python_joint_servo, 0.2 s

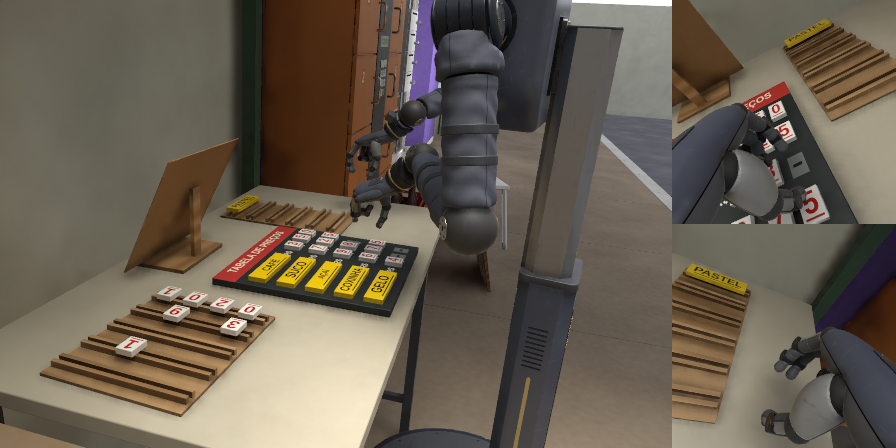R joints 26 74 -63 118 15 -38 84, 459 -298 979, 12 21 -97, 99 -9 10, 43, tips 15 18 125, 24 75 126, 6 76 125, -10 40 66, -22 39 59. L joints -12 13 -56 120 -37 -73 72, 312 -14 932, 14 -23 -96, -98 -17 -10, 27, tips 15 -18 125, 15 -77 126, 6 -43 75, -10 -40 66, -21 -39 59. Torso joints 879. Base. Camera -164 1169 1344, 40 -86 -32, -89 -44 6
right.servo_j([0.457, 1.287, -1.103, 2.056, 0.255, -0.662, 1.462])
right.gripper.move(0.043)
right.move_thumb(0.015, 0.018, 0.125)
right.move_index(0.024, 0.075, 0.126)
right.move_middle(0.006, 0.076, 0.125)
right.move_ring(-0.010, 0.040, 0.066)
right.move_little(-0.022, 0.039, 0.059)
left.servo_j([-0.214, 0.229, -0.981, 2.095, -0.654, -1.275, 1.255])
left.gripper.move(0.027)
left.move_thumb(0.015, -0.018, 0.125)
left.move_index(0.015, -0.077, 0.126)
left.move_middle(0.006, -0.043, 0.075)
left.move_ring(-0.010, -0.040, 0.066)
left.move_little(-0.021, -0.039, 0.059)
torso.move(0.879)
base.move(0.000, 0.000, 0.000)

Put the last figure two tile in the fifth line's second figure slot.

right.move_little(-0.021, 0.039, 0.060)
left.servo_j([-0.214, 0.230, -0.981, 2.095, -0.654, -1.274, 1.256])
left.gripper.move(0.063)
left.move_thumb(0.015, 0.005, 0.125)
left.move_index(0.020, -0.098, 0.126)
left.move_middle(0.004, -0.070, 0.118)
